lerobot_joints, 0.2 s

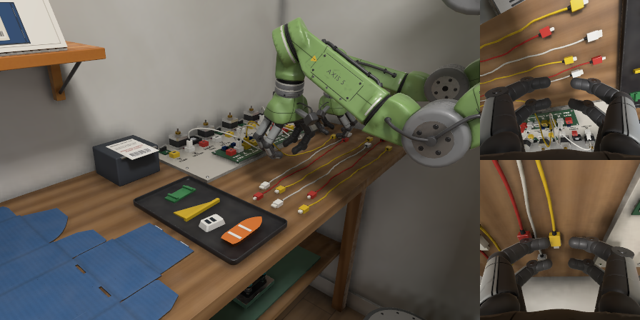R joints -6 -22 74 49 27 -128 47, 477 -236 8, 0 -31 -95, 100 1 0, 25, tips 19 -21 130, 18 20 130, -18 20 131, -18 -20 130. L joints 2 -44 81 83 67 -147 -49, 405 179 88, 11 -11 -99, 34 94 -7, 27, tips 18 22 130, 18 -21 131, -18 -21 131, -18 21 131. Torso joints 649. Base. Camera -28 831 416, 60 -69 -41, -75 -66 1
{"right_j1.pos": -5.7, "right_j2.pos": -22.1, "right_j3.pos": 74.1, "right_j4.pos": 48.9, "right_j5.pos": 27.1, "right_j6.pos": -127.9, "right_j7.pos": 47.1, "right_grip.pos": 20, "right_thumb_x.pos": 18.6, "right_thumb_y.pos": -21.0, "right_thumb_z.pos": 130.3, "right_index_x.pos": 18.4, "right_index_y.pos": 20.1, "right_index_z.pos": 130.5, "right_middle_x.pos": -18.4, "right_middle_y.pos": 20.0, "right_middle_z.pos": 130.5, "right_ring_x.pos": -18.4, "right_ring_y.pos": -20.2, "right_ring_z.pos": 130.3, "left_j1.pos": 1.8, "left_j2.pos": -44.4, "left_j3.pos": 80.7, "left_j4.pos": 82.6, "left_j5.pos": 66.7, "left_j6.pos": -147.0, "left_j7.pos": -49.2, "left_grip.pos": 21, "left_thumb_x.pos": 18.4, "left_thumb_y.pos": 21.7, "left_thumb_z.pos": 130.3, "left_index_x.pos": 18.4, "left_index_y.pos": -21.1, "left_index_z.pos": 130.6, "left_middle_x.pos": -18.4, "left_middle_y.pos": -21.1, "left_middle_z.pos": 130.6, "left_ring_x.pos": -18.4, "left_ring_y.pos": 21.0, "left_ring_z.pos": 130.8, "t1.pos": 649.4, "forward.pos": 0.0, "left.pos": 0.0, "turn_left.pos": 0.0}

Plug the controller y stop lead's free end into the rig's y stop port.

{"right_j1.pos": -5.8, "right_j2.pos": -21.4, "right_j3.pos": 73.1, "right_j4.pos": 48.7, "right_j5.pos": 26.4, "right_j6.pos": -126.7, "right_j7.pos": 46.6, "right_grip.pos": 20, "right_thumb_x.pos": 18.7, "right_thumb_y.pos": -20.5, "right_thumb_z.pos": 130.6, "right_index_x.pos": 18.4, "right_index_y.pos": 20.6, "right_index_z.pos": 130.6, "right_middle_x.pos": -18.4, "right_middle_y.pos": 20.3, "right_middle_z.pos": 130.6, "right_ring_x.pos": -18.4, "right_ring_y.pos": -20.4, "right_ring_z.pos": 130.4, "left_j1.pos": 1.8, "left_j2.pos": -44.3, "left_j3.pos": 80.8, "left_j4.pos": 82.4, "left_j5.pos": 66.7, "left_j6.pos": -147.0, "left_j7.pos": -49.1, "left_grip.pos": 21, "left_thumb_x.pos": 18.4, "left_thumb_y.pos": 21.6, "left_thumb_z.pos": 130.3, "left_index_x.pos": 18.4, "left_index_y.pos": -20.9, "left_index_z.pos": 130.6, "left_middle_x.pos": -18.4, "left_middle_y.pos": -21.3, "left_middle_z.pos": 130.5, "left_ring_x.pos": -18.4, "left_ring_y.pos": 21.0, "left_ring_z.pos": 130.8, "t1.pos": 649.1, "forward.pos": 0.0, "left.pos": 0.0, "turn_left.pos": 0.0}
